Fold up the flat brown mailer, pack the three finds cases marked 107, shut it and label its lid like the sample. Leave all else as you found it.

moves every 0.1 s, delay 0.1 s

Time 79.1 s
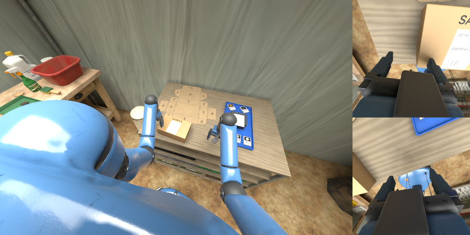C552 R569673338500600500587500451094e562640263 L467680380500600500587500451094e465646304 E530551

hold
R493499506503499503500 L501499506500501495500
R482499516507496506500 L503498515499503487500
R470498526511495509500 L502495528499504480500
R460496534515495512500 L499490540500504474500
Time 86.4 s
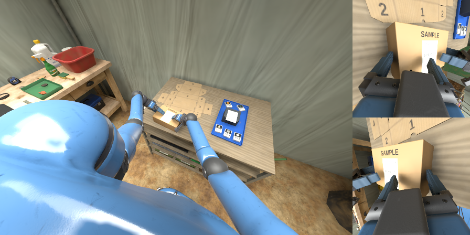C552 R506684389465577554581553476077e544623281 L473683409564577497561447441094e451625333 E530551

R499499500500500500497
hold
R499499500500500501497
R499499500
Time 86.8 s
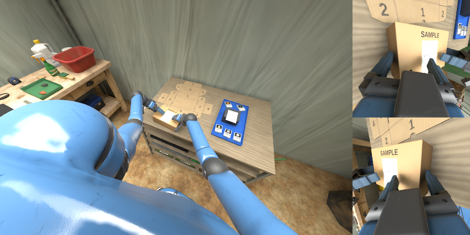C552 R506684389466577554582553476075e543623281 L473683409564577497561447441094e451625333 E530551

R499498501501500500497
hold
R498499500501499501497
hold
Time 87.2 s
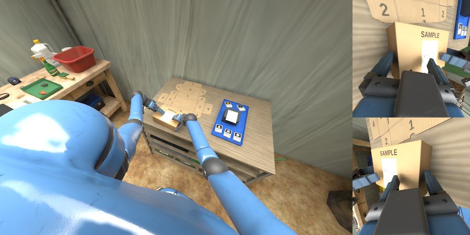C552 R507684389466577554582553476068e543623281 L473683409564577498561447441094e451625333 E530551

R499498500500500501497
hold
R498498501501500500497
hold
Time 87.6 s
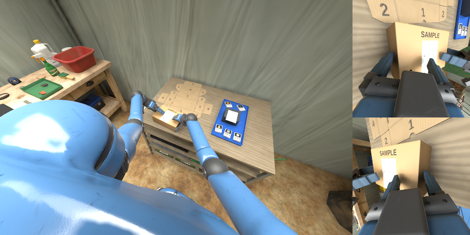C552 R507684389466577554581553476065e544623281 L472683409564577498561447441094e451625333 E530551

hold
L502499498499501499500
hold
hold
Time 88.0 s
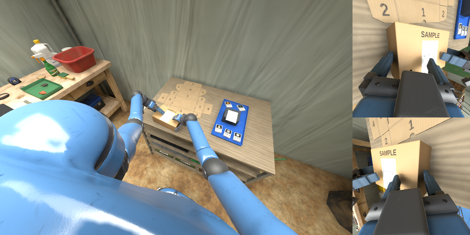C552 R507684389466577554582553476065e544623281 L472683409564577497561447441094e451625333 E530551

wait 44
R498496500 L502497498
R498492500 L502494498
R498488501 L502489498
R498484501 L502485498
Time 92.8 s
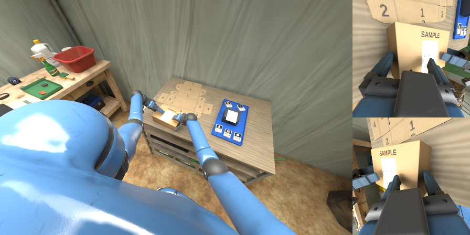C552 R507683389466577554582553476065e544624280 L472681409564577497561447441094e451625333 E530551

R498481500 L503482498
R498482500 L503482498
R498488501500499501497 L502489498
R498495501500499501496 L502496498
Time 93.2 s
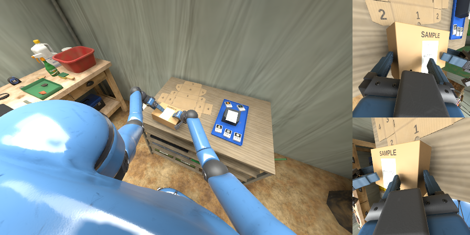C552 R507676389466577554582553476065e544625280 L472674409564577497561447441094e451626332 E530551

R498498501501500501500
hold
hold
hold
hold
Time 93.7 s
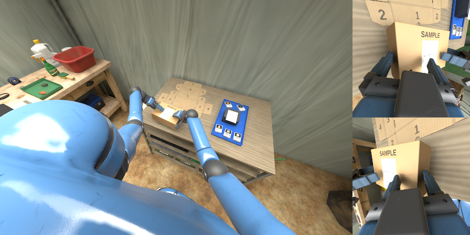C552 R507675389466577554581553476064e544625280 L472674409564577497561447441094e451626332 E530551

R498499500501500501508
hold
hold
R498498501
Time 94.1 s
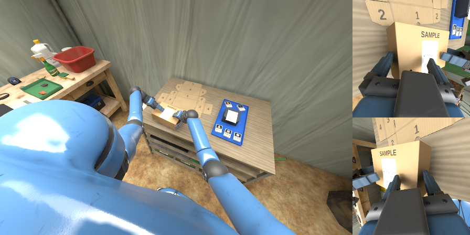C552 R507675389465577554581553476063e544625279 L472674409564577497561447441094e451626332 E530551

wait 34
R499498500 L503499498
R504498498 L508499496
R510498495 L515498492
R518497490500499500500 L523497488
R526496486 L530497484
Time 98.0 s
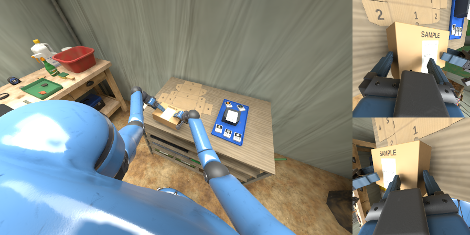C552 R510675388465577554581553476063e546627278 L475674407564577497561447441094e453627330 E530551

R534496483 L538496480
R540496480 L545496476
R543497478501500501508 L548497475500500499500
R543498478501499501500 L548499475
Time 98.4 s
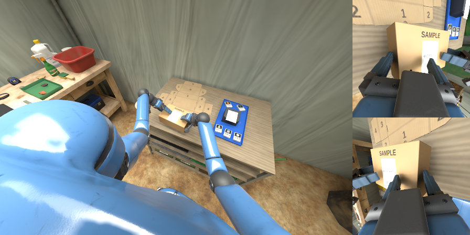C552 R524674380466577553582553476063e553635270 L490673400564577498562447441094e460635322 E530551

R543499478 L547499475
R543500478 L547499475
R543500478500500500508 L548500475499500498500
R543499478500499500500 L547500475
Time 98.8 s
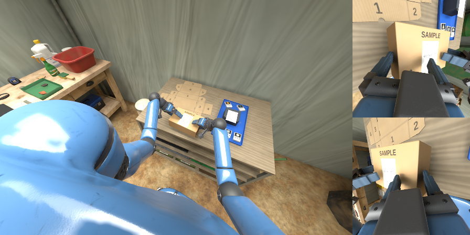C552 R544674371465577553582553477062e561641260 L510673390563577498562448442094e467642312 E530551

R543499478 L547499475
R543500478501500501508 L548499475
R543500478 L548499475
R543499479 L547499475
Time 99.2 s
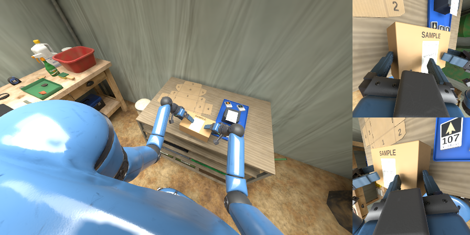C552 R564674361465577553582553478061e567645253 L529673380564577499562447442094e473645305 E530551

R542499479500499500500 L547498475499500499500
R542500479500499500508 L547499475
R543500478 L548499475
R543500478 L548498474
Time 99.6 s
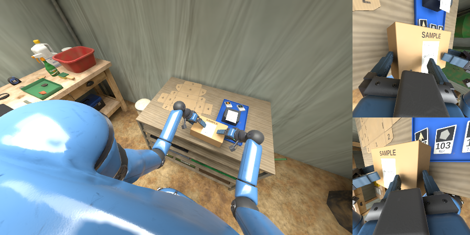C552 R584673351464577553582553478060e573646249 L549673370563577499563448443094e479646300 E530551

R543500478 L548498474
R542500478 L548498475
R542500479500499501500 L547498475
R543500479 L547498475500500498500
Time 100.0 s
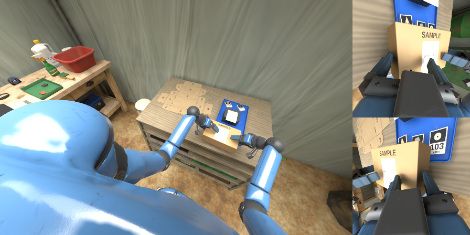C552 R604673341464577553582553478060e580645246 L569673360563578499563448443094e486646298 E530551

R543500479 L548499475
R542500478501499500508 L548498475
R542499478 L548498474
R543499478 L548498474
